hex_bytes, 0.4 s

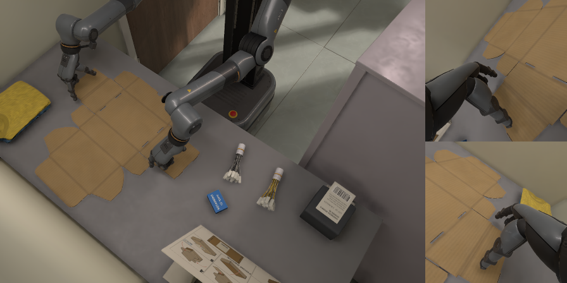R -465 1101 782, 21 98 2, -57 13 -81, 71, tips 17 -13 122, 29 105 124, 6 44 75, -13 40 67. L -134 1097 485, 11 99 7, 83 -13 54, 71, tips 17 13 122, 29 -105 123, 6 -44 75, -13 -40 67. Base. Camera 1146, 1 89 45, 100 -1 0

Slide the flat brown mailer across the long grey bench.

7B586A9708007E58004348008008008008008008008008008008008007E07A1975800800800420800800800800800800800800800800800800800800800
